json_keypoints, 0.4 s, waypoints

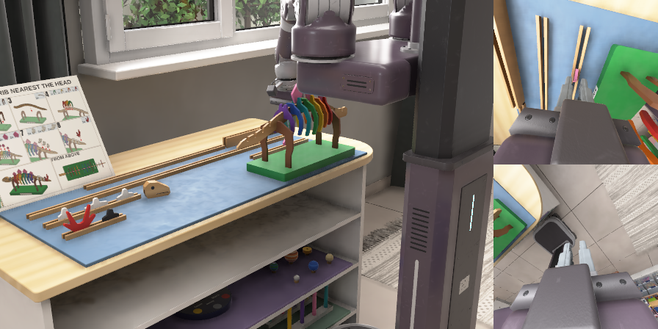R 145 -440 1008, 0 0 -100, -47 -88 0, 16. L 457 -168 805, 0 0 -100, -100 0 0, 16. Base. Camera -695 1192 1280, 66 -68 -31, -72 -69 -2
{"right": {"points": [145.3, -440.7, 1128.1, 153.5, -424.4, 1008.1, 136.4, -456.6, 1008.1]}, "left": {"points": [457.4, -167.9, 925.1, 439.6, -168.0, 805.1, 475.4, -168.1, 805.1]}, "base": [0.0, 0.0, 0.000]}

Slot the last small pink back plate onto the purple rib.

{"right": {"points": [145.2, -440.4, 1128.2, 153.5, -424.2, 1008.2, 136.4, -456.4, 1008.2]}, "left": {"points": [457.7, -168.1, 893.4, 439.9, -168.3, 773.4, 475.7, -168.3, 773.4]}, "base": [0.0, 0.2, 0.000]}
